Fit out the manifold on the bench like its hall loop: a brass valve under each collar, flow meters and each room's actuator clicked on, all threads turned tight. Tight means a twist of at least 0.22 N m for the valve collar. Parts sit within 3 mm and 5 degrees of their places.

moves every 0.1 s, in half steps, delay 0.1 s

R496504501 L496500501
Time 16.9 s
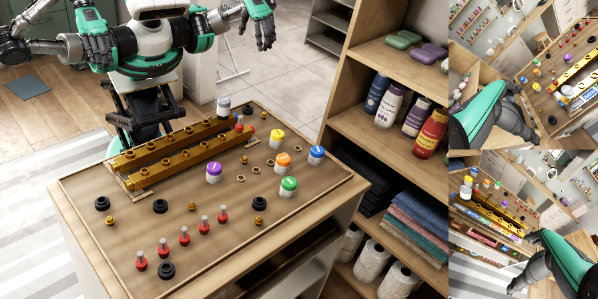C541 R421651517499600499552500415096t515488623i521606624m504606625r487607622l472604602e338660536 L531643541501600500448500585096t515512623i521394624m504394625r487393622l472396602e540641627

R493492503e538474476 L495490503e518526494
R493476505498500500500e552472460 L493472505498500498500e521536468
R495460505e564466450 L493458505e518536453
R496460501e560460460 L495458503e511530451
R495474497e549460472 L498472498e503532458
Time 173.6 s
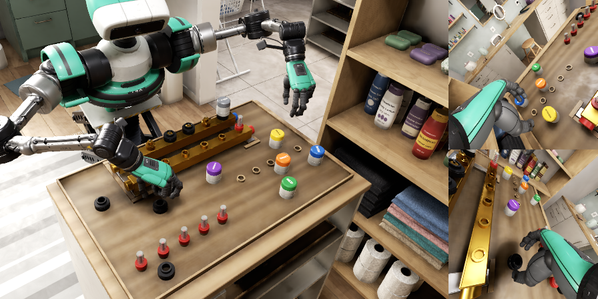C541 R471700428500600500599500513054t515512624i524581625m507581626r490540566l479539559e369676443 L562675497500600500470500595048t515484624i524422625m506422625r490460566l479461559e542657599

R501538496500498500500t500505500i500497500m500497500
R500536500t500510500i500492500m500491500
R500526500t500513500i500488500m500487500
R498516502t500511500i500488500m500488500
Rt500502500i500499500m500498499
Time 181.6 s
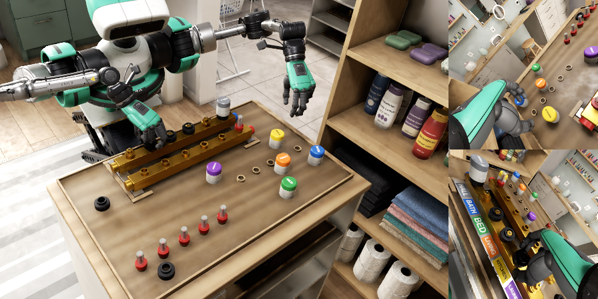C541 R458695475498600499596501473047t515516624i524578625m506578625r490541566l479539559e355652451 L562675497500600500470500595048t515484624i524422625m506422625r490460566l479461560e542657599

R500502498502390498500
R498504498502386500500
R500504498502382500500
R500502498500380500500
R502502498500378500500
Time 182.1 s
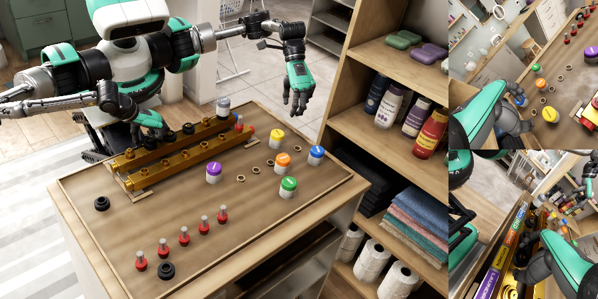C541 R458695474500600499577501564047t515516624i524578625m506578625r490541566l479539559e359659447 L562675497500600500470500595048t515484624i524422625m506422625r490460566l479461559e542657599

R500502500500378500500e611502479
R502504500500378500500
R502502500500380502500e613486498
R502502498500382502500t500502500i500498500m500497500e607480507
R500502498498392502500t500508500i500492500m500492500
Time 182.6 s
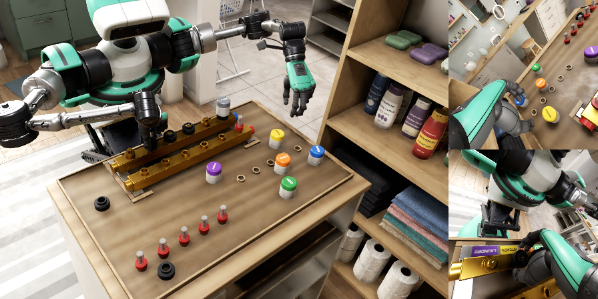C541 R458695474501600501483500599047t515516624i524578625m506578625r490541566l479539559e384661442 L562675497500600500470500595048t515484624i524422625m506422625r490460566l479461559e542657599

R500504500498410502500t500512500i500488500m500488500e569484513
R500502500498446502500t500501500i500498500m500499500e541478511
R500502500498482502500t500504499i500500499m500499499r500500499e510470508
R498502500498524500500t500511498i499497499m500496498r500500497l500500497
R498502500498558500500t500516497i499494499m500493498
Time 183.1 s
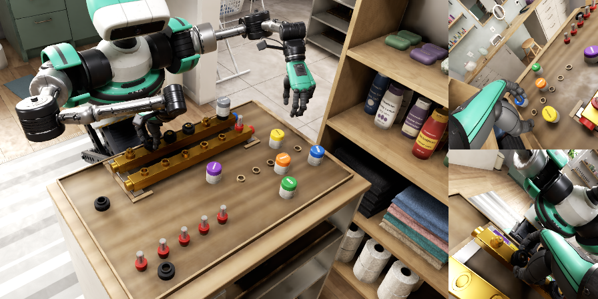C541 R458695474500600501429500571036t516521624i524572625m506572625r490541566l479539559e398657445 L563676497500600500470500595048t515484624i524422625m506422625r490460566l479461560e542658599

R498502500500588500500i499494499r500500497l501500497
R498502502500604500500t501517496i499492498m500491497r500500497l501501498
R498502502500612498500l501501498
R498502502500612498500r500500497l500500498e394496506
R498502502500612498500t502517496l500500498
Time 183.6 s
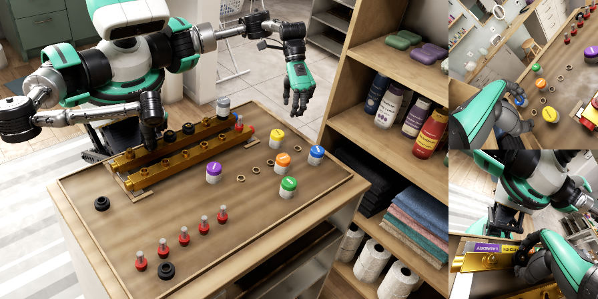C541 R458695474500600499494501600032t514523624i523570625m507571625r490540561l479540555e381658443 L562676497500600500470500595048t515484624i524422625m506422625r490460566l479461560e542657599

R498502502500612500500t503517496i499493499r500501497l500500498
R498502502500612500500e409494525 Le500500498
R500502502500610498500r500501498l500501498
R499502504500610498500
R499502504500608498500r500501498e451480526
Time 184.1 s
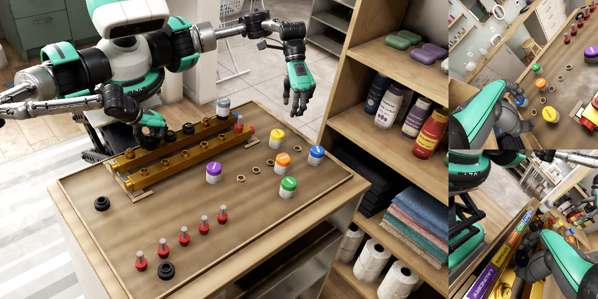C541 R458695474499600500578501562032t514523624i523570625m507571625r490541558l478540552e358657448 L563676497500600500470500595048t515484624i524422625m506422625r490460566l479461559e542657599

R499502504500606500500
R499502504498606500500
R501502504498608502500
R501502504498610500500e553430503
R502502502498612500500
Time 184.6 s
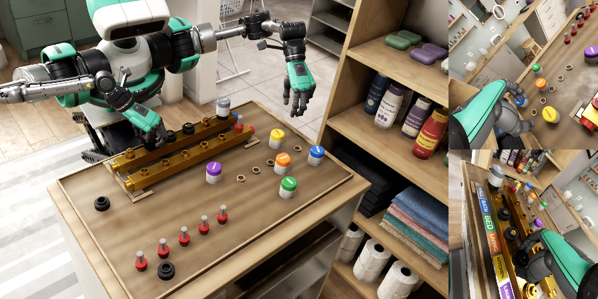C541 R458695474500600501597501475032t514524624i523570625m507572625r490542556l478541551e354651452 L563675497500600500470500595048t515484624i524422625m506422625r490460566l479461560e542658599

R502500502498614502500t505516496m499489497r499501500l500501500e598408509
R502500502500614502500
R502500502500612502500e620418532
R502502502498612502500
R502500502497612503500
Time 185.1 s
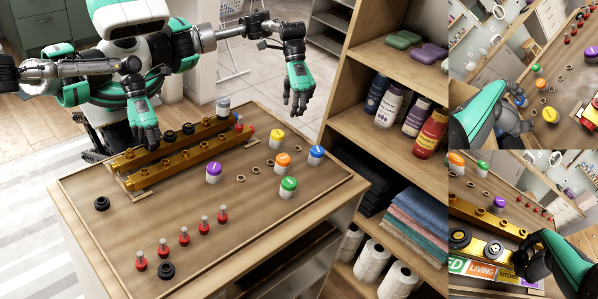C541 R459695474501600502534501406032t515524624i523571625m506572625r489543556l478542551e377632454 L562675497500600500470500595048t515484624i524422625m506422625r490460566l479461559e542658599

R502502502499612504500e597458544
R502502502500612502500t502514497i499491498
R502500502500602502500e564480534
R502500502502588502500t501512497i499492498m500490497e547486527
R502500502502558502500t500505499i500496499m500496499
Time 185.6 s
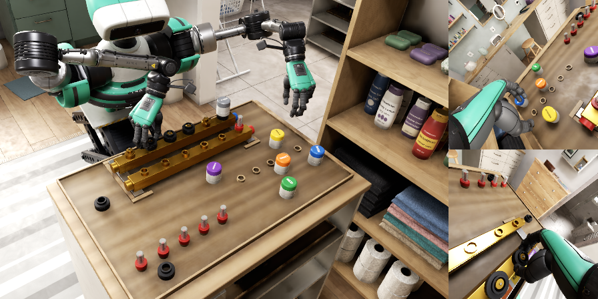C541 R459696474501600500444500417032t517525624i523571625m506572625r489543556l478542551e399624462 L562675497500600500470500595048t515484624i524422625m506422625r490460566l479461559e542658599

R501500504500526502500t499500500i500501500m500501500
R501502504500506500500t500499500m500501500
Rt500498500i499501500m500501500
Rt500497500i499501500m500501500
Rt500494500i500503500m500503500
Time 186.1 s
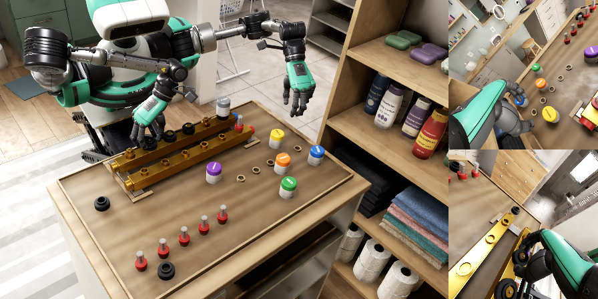C541 R459695474501600500424501435036t516523624i524574626m506575626r489543556l478542551e403623464 L562675497500600500470500595048t515484624i524422625m506422625r490460566l479461559e542658599

Rt499494500i500504500m500504500r500498504l500500503
Ri500504499r500499503l501498505
R498500500500504502500i500502500m500500499r501498507l501497506
R498500500500512502500t499499500i501500500m500499500l501498504
R500502500498506502500i500499500m500499500r500499505e502492509
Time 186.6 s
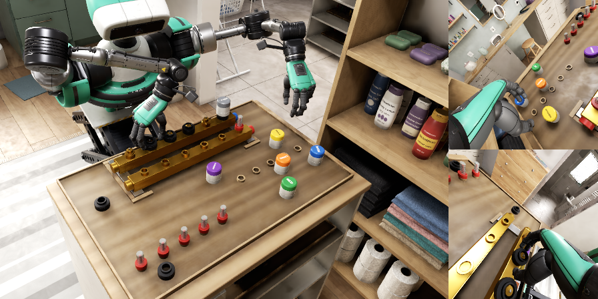C541 R459695474500600501424500435047t516517624i523579625m506579625r490541561l478540556e403623464 L562675497500600500470500595048t515484624i524422625m506422625r490460566l479461559e542658599

R500502500498472500500i500499500r500500502l500500502e487490505
R500502500500434500500r500500502
R498502500500406500500
R498502502500392500500e429504478
R498502502498388500500
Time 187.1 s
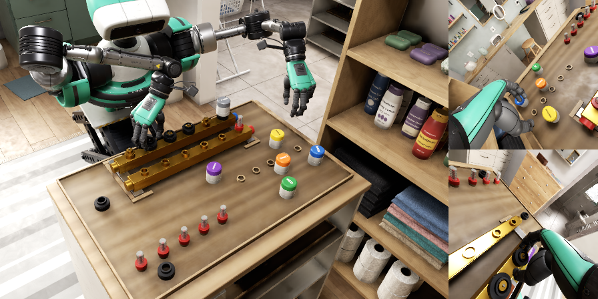C541 R459695474499600500450500413047t515516624i524578625m506578625r490540566l478539559e399622463 L563675498500600500470500595048t515484624i524422625m506422625r490460566l479461559e542658599

R498500502498388500500e404544453
R498502502498388500500
R496502499500386500500
R496504499500386500500e376574475
R496502499500386500500
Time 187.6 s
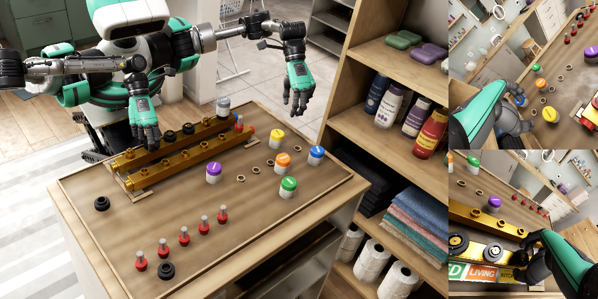C541 R459695475499600500544500410047t515516624i524578625m506578625r490540566l478539559e375633454 L562675497500600500470500595048t515484624i524422625m506422625r490460566l479461559e542658599

R496502499500388500500
R498502500500388498500
R498504498500392498500e446556505
R498504498502394500500
R499502496502394500500
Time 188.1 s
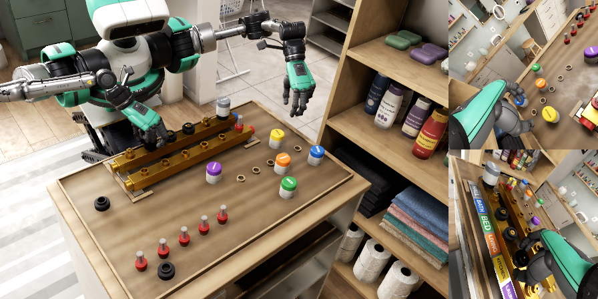C541 R458695475500600499599500486047t515516624i524578625m506578625r490540566l478539559e352652452 L562675497500600500470500595048t515484624i524422625m506422625r490460566l479461559e542658599

R500502498502392500500
R500502498502390500500
R500502498502386500500e568502472
R500502498500386500500
R502502498500386500500
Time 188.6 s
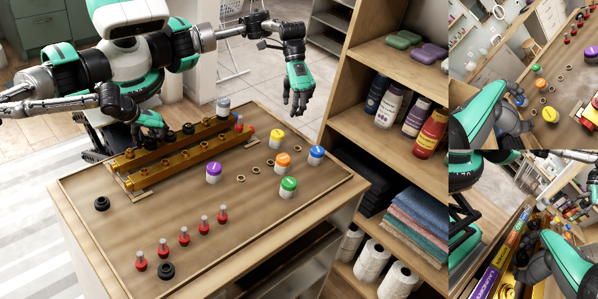C541 R458695474500600500571500571047t515516624i524578625m506578625r490540566l478539559e360658447 L562675497500600500470500595048t515484624i524422625m506422625r490460566l479461559e542657599

R502504500500386500500e604498482
R502502498500384500500
R502502498500384500500e607488499
R502502500500388502500t500502500i500497500m500497500e601480508
R502502500498400502500t500508500i500492500m500491500
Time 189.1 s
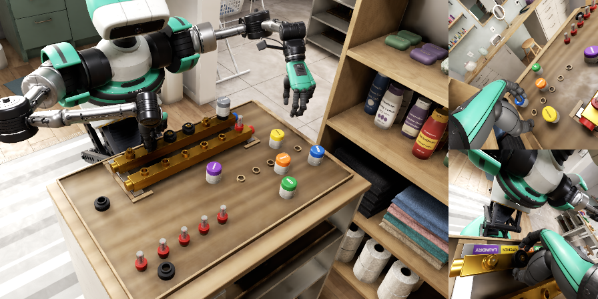C541 R458695474501600501479499598047t515516624i524578625m506578625r490540566l478539559e384658443 L562675497500600500470500595048t515484624i524422625m506422625r490460566l479461559e542657599

R500500500498416502500t500511500i500488500m500488500
R500504500498448502500t500503500i500499500m500499500e539494508
R500504498498482500500t500507498i499499499m500498498r500500498l501500499
R498504498498526500500t500514497i499497499m500496498r500500497l501500497
R498502500498560500500t500507499i500497500m500497499e457498493
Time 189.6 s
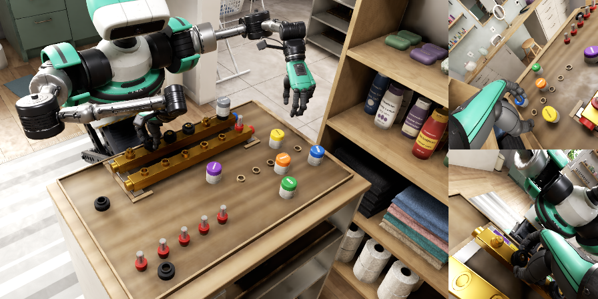C541 R459695474500600501429499570035t516522624i524572625m506572625r490540566l479539559e398656445 L563675497500600500470500595048t515484624i524422625m506422625r490460566l479461559e542658599

R496502501500588500500t500507499i500496500m500496499r500500497l501500497e428492493
R496502501500604500500t501508498i499496499m500495498r500500497
R498502502500610500500t502511498m500494498l500500498
R498504502500612498500t503512497i499495498m500493498r500500497l500500498e399500505
R498502502500612498500t503514497l500500498
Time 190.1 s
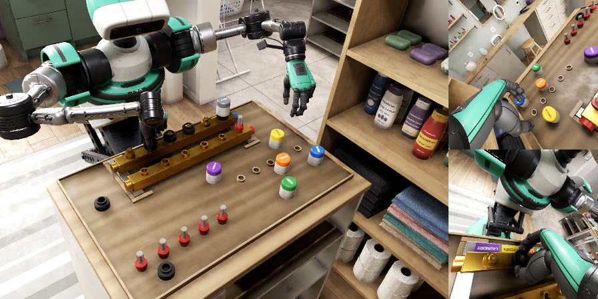C541 R458695474500600500493500600033t514523624i523570625m506572625r490540561l479539555e381656443 L562675497500600500470500595048t515484624i524422625m506422625r490460566l479461559e542657599

R498502502500614498500r500501497l500501498e395494522
R498500502500612498500i499494499l500501498
R497500503500612498500
R499502504500610498500m500492498r499501499l500501499e430488530
R502502502500608498500
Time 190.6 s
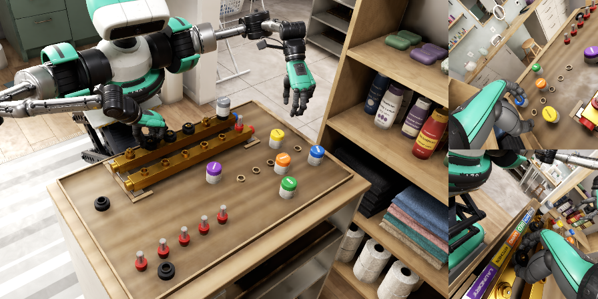C541 R458695474500600500578500563033t514524624i523571625m506573625r491541557l479540552e358656449 L562675498500600500470500595048t515484624i524422625m506422625r490460566l479461559e542658599

R502502502500608498500
R501502504500608500500r500501499l500501499e493462513
R501500504500608500500
R502502502498608500500
R502502502498608500500e576434498
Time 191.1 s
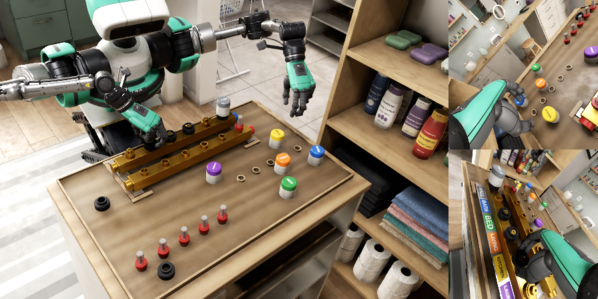C541 R458695474500600501597500475033t514524624i523571625m506573625r490542556l478542551e353649453 L562676497500600500470500595048t515484624i524422625m506422625r490460566l479461559e542658599

R502500502498610500500
R502500502500612502500
R502500500500614502500e623420527
R502500502498614502500
R502500502498612502500e610446540
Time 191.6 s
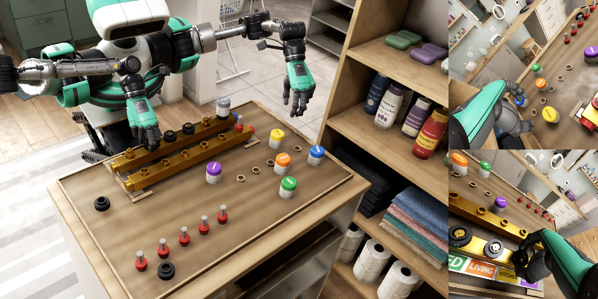C541 R458696474500600501536501407033t515524624i523571625m506573625r490542556l478542551e376632454 L562675497500600500470500595048t515484624i524422625m506422625r490460566l479461559e542657599

R502502500500612502500e597458544
R502500500500612502500e583466543
R500500500500604502500
R500500500500590502500t502511498r500501500
R500500500500560502500t501505499i500497499m500496499e529494517
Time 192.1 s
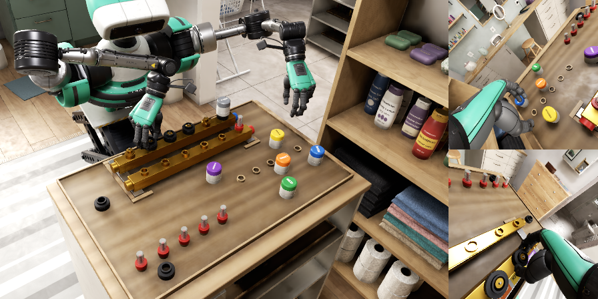C541 R459696474500600500446500416033t515524624i523571625m506573625r490542556l478542551e399623462 L562675497500600500470500595048t515484624i524422625m506422625r490460566l479461559e542657599

R500500502500530500500t499500500i500501500m500501500r500499500e510486519
Rt500499500r500499500
R500500502t500499500i500502500m500502500
Rt500498500i500502500m500502500
Rt500496500i499503500m500504500
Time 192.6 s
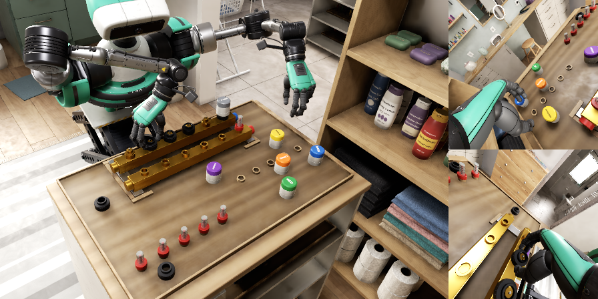C541 R459695474500600500424500435037t515523624i524574625m507575626r490542556l478542550e403622465 L562675497500600500470500595048t515484624i524422625m506422625r490460566l479461559e542657599

Rt500494500i500504500r500500503l500498504
Ri500502500m500501499r500499503l500499503
R500502500500490500500i500501500r500499507l501498506
R500502500500464500500l500499502
R500502502500434500500l500500502e466494495
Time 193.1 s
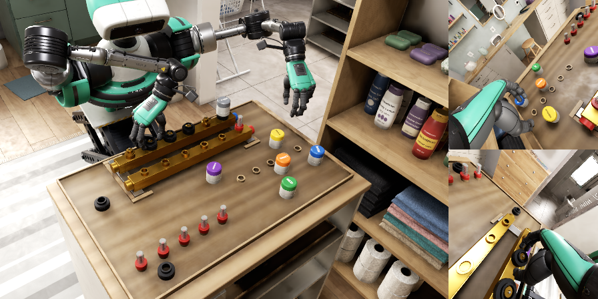C541 R459695474500600500428500431046t515517624i524577625m507578625r490541562l478540555e403622465 L563675497500600500470500595048t515484624i524422625m506422625r490460566l479461559e542657599

R500502502498410500500r500500502l500500502
R500502502498396500500r500500502
R498502502498390500500
R498502502500388500500r500500502l500500502e402550452
R496502501500388500500
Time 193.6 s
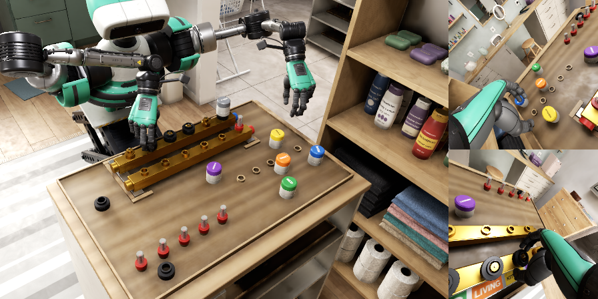C541 R459695474500600500502500400046t515517624i523577625m507578625r490541565l478540558e389624460 L562675497500600500470500595048t515484624i524422625m506422625r490460566l479461559e542657599

R496504499500390500500l501500501
R496502499498390500500e380574478
R498502500498390500500
R496502499500388500500
R496504499502388500500e425568504
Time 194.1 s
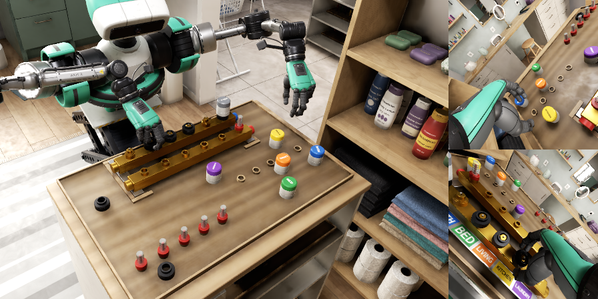C541 R458695475500600499583500444046t515517624i523577625m507578625r490541566l479540559e362642452 L562675497500600500470500595048t515484624i524422625m506422625r490460566l479461559e542658599

R498504498502390498500
R498502498500394498500
R498502498502394500500
R501502496502394500500
R500504498502390500500e550508476
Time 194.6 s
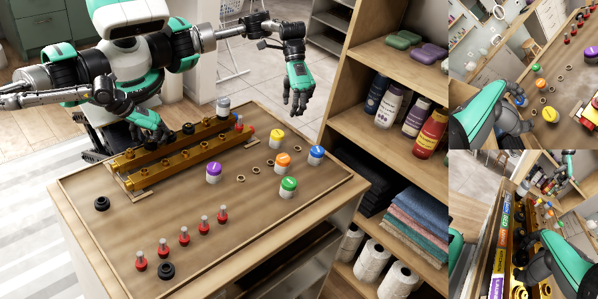C541 R458695474500600499594500534046t515517624i523577625m507578625r490541566l479540559e352656451 L562675497500600500470500595048t515484624i524422625m506422625r490460566l479461559e542658599

R500504498500388500500
R500502498500388500500
R502502498500388500500e597500476
R502502498500388500500
R502502500500388500500e608494491
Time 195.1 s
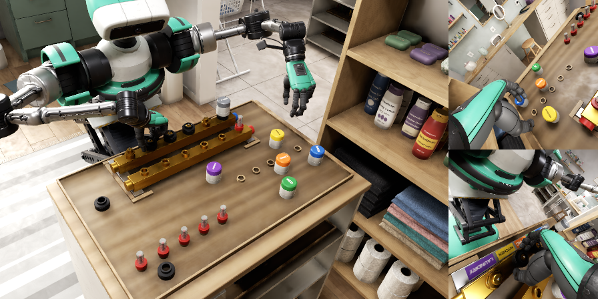C541 R458695474501600500527500596046t515517624i523577625m507578625r490541566l479540559e369658445 L562675497500600500470500595048t515484624i524422625m506422625r490460566l479461559e542658599

R502502500500388502500e602486500
R502502500498390502500t500502500i500498500m500498500e596476509
R502504500498400502500t500508500i500492500m500492500
R502502498498418502500t500511500i500489500m500489500
R500502498498450502500t500501500i501500500m500501500
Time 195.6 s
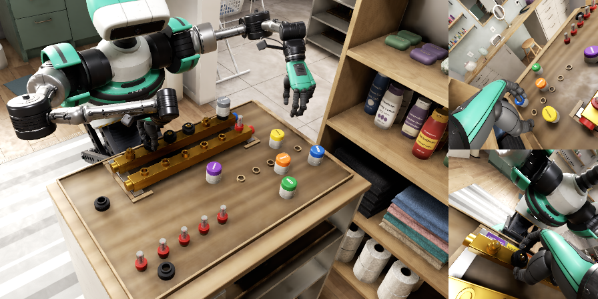C541 R458695474500600501440499580037t515521624i523573625m507573625r490541566l479540559e393656444 L563675497500600500470500595048t515484624i524422625m506422625r490460566l479461559e542658599

R498502498498482500500t501505499i500499499m500499499r500500498
R498504498500524500500t501512497i499496498m500496498r500500497l500500497e484492499
R498504500500560500500t501515497i499493499m500492498
R496502501500590500500r500500497e430490493
R496502501500604500500t502514497i499492499m499491498r500500497l501500498
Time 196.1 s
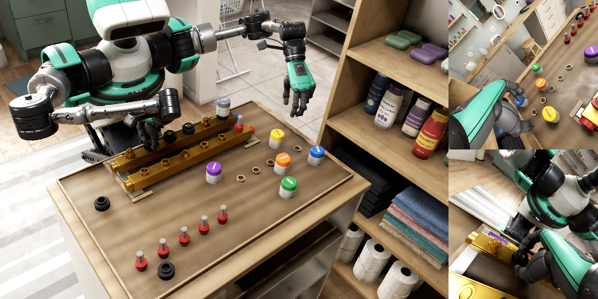C541 R458696473500600501449499586033t514524624i524571625m507572624r490540564l479540557e394656444 L563676497500600500470500595048t515484624i524422625m506422625r490460566l479461559e542658599

R496502501500610500500t502515497l501501498
R498502502500612498500r500500497l500501498e394496506
R498502502500612498500l500500498
R498502502500612498500r500500497l500500498
R500502502500612498500e406494527
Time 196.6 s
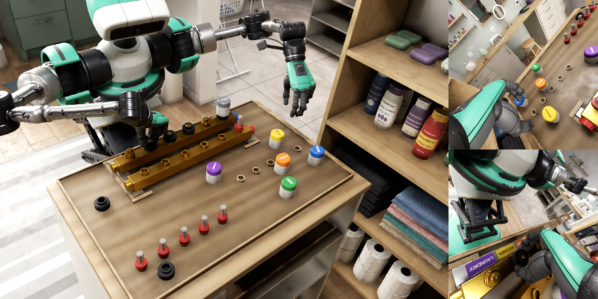C541 R458696474500600500540500592032t514524624i524571625m506572625r491540560l479540554e371656445 L562676497500600500470500595048t515484624i524422625m506422625r490460566l479461559e542658599

R500502502500612500500r499501498l500501498
R499502504500610500500
R499502504500608498500
R502502502498606498500r500501499l500501499e471472522
R502502502498604498500
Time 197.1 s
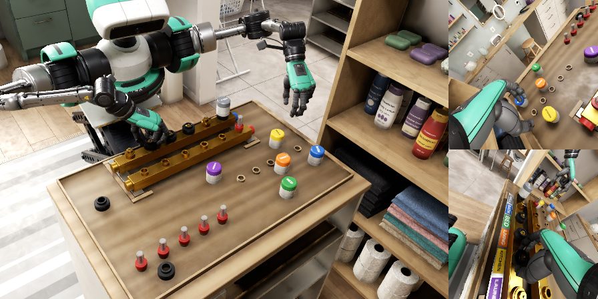C541 R458696474500600500598500521032t514524624i524571625m505572625r490541557l478541551e352655451 L562676497500600500470500595048t515484624i524422625m506422625r490460566l479461559e542657599

R501502504500604500500
R502502502500606500500r500501499
R502502502500608502500
R503502503498610502500
R503502503498612502500
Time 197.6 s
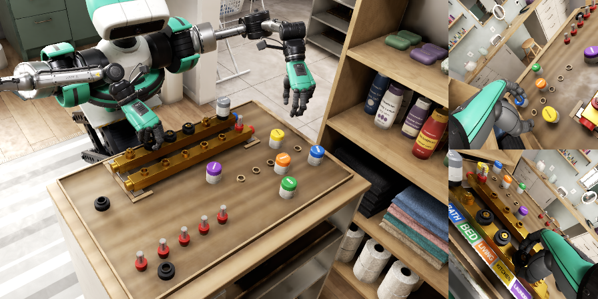C541 R458696474500600501577501436032t514524624i524571625m505572625r490542556l478542551e359643453 L562675497500600500470500595048t515484624i524422625m506422625r490460566l479461559e542657599

R502502500498612502500
R502502500500612502500e618436532
R502502500500612502500
R502502500500614502500e599456544
R502502500500612502500e587466543
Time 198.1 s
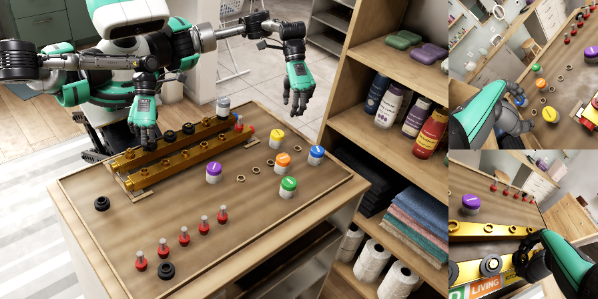C541 R459696474501600500491500400032t514524624i524571625m505572625r490542556l478542551e387627457 L562675497500600500470500595048t515484624i524422625m506422625r490460566l479461559e542657599

R502500500500604502500
R500500502500592502500t503514497e551488528
R500502502500564502500t502507499i499496499m500496499e532488523
R502500502502532502500t499500500i500499500m499500500
R502500502502510500500t499499500i500501500m500501500
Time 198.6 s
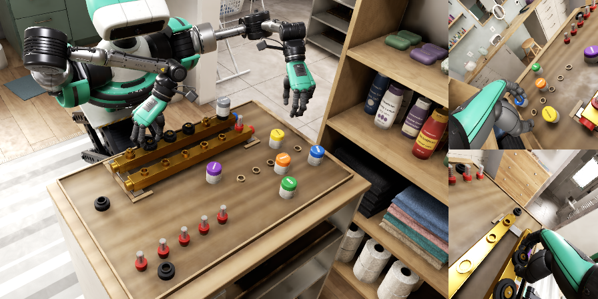C541 R459696474500600499426499433033t514524624i524571625m505572625r490542556l478542551e403623465 L563676497500600500470500595048t515484624i524422625m506422625r490460566l479461559e542658599

R500502502t500498500i500501500m500501500
Rt500497500i500502500m500501500
Rt500496500i500503500m500503500
Rt501494500i499505500m501505500r500498503l500499501
Rr500498506l501498505
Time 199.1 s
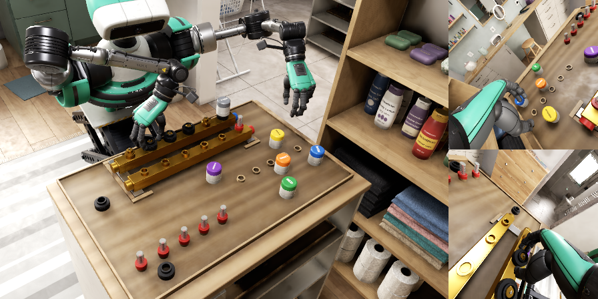C541 R459696474500600500424500435041t514520624i524575625m505576625r490542556l478542551e403622465 L563675497500600500470500595048t515484624i524422625m506422625r490460566l479461559e542657599

Ri500501500m501501500r500499505l500498504
R498502500500484500500r500500503l501498506
R500502502498454500500r500500502
R500502502498424500500r500500502l501499504
R498502502498404500500r500500502l500500502e440498485
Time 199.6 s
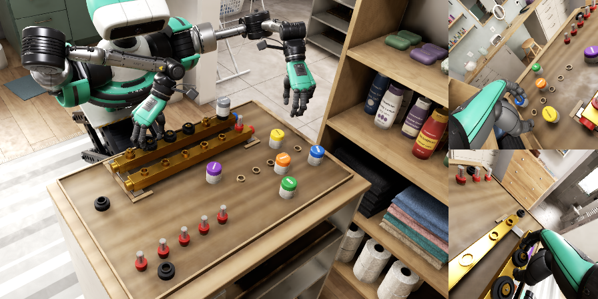C541 R459696474500600500439500421047t515516624i524577625m506578625r490541562l479539558e401622464 L563676497500600500470500595048t515484624i524422625m506422625r490460566l479461559e542657599

R498502502500394500500r500500502
R498502502500390500500r500500502e410532460
R498502502500388500500r500500502
R496502499498390500500
R496502499498390500500
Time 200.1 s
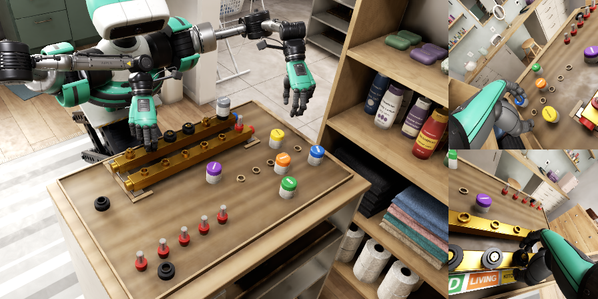C541 R459696474500600500527500404047t515516624i524577625m506578625r490540566l479539560e383628457 L563675497500600500470500595048t515484624i524422625m506422625r490460566l479461559e542657599

R496504501500388500500
R496504499500388500500
R496504499500388500500e406578500
R498502498500390500500
R498502498502392498500
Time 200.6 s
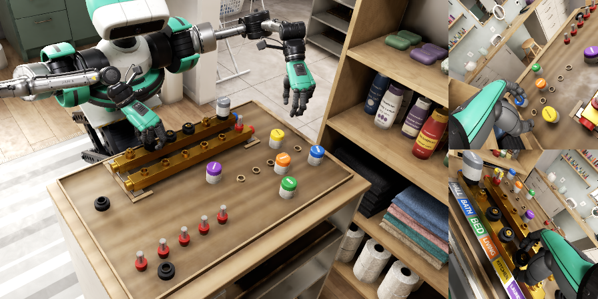C541 R458696475499600499594500467047t515516624i524577625m506578625r490540566l479539560e356648452 L562675497500600500470500595048t515484624i524422625m506422625r490460566l479461559e542657599

R498502498502394498500
R498502498502394500500e511520488
R500502498500392500500
R502502498500390500500
R500504498502388500500e576502471
